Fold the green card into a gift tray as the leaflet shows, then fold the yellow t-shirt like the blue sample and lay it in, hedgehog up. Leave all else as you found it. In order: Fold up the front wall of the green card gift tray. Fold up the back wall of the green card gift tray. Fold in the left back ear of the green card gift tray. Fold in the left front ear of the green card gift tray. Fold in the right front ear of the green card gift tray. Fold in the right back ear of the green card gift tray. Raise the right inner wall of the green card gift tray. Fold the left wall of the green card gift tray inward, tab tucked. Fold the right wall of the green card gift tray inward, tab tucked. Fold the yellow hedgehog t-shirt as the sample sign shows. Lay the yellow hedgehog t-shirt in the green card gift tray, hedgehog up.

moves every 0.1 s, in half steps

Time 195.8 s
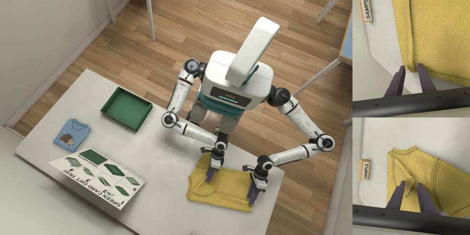C568 R557792269485579441519561577035e499744341 L615792239489571430511571570035e693730309

R509488537508492497500 L507490539508500499500
R507482541512490498503 L507482541514500498500
R507474539516492498500 L507474539521500497500
R506466535518494498503 L505466539525500495504
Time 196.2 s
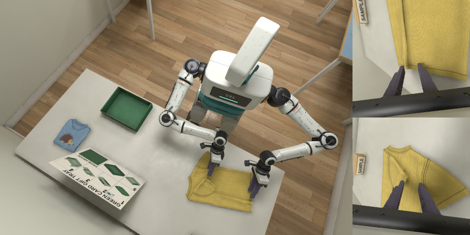C568 R558788277490584447515554583041e496742341 L617788247490578438512563577038e695727310

R508462533521494497500 L505464539527500495500
R506466535521494497500 L505466539529500496500
R505474537521496497500 L507474539529500496500
R505480537521498497500 L507482539527500495500
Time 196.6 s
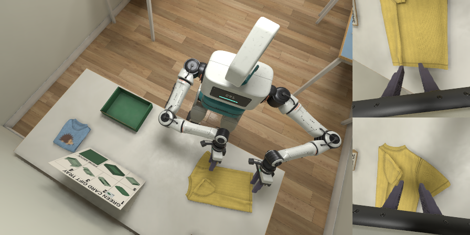C568 R560781285494591459513541590044e496738340 L618781256493589455514545588042e695722309

R507484537520498499500 L505486539527500495500
R505484537520498499503 L505486539529500496504
R505484539520500499500e503484494 L507484539527500495500
R505484539521500497504e503474492 L507482541527500495500
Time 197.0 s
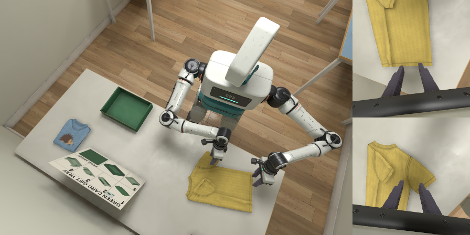C568 R561777294496596474512527596044e498736339 L620777265496597474515526595042e693720308

R507482539521498497500e501466492 L505482541527500495500e488484486
R506484535518498498500e497462494 L505484537527500495505
R503492523512500500500 L503490523516500498500
hold
